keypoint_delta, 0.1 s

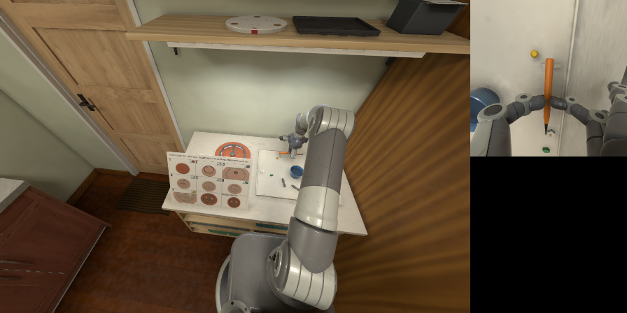R 367 799 682, -1 100 5, 13 -5 99, 5, tips 0 -17 158, 30 112 166, 0 12 159, -30 112 167. Base. Camera 1702, 0 77 63, 100 0 0

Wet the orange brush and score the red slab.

R507460476473498512474498502t500504498i500500500m500494497r500501500
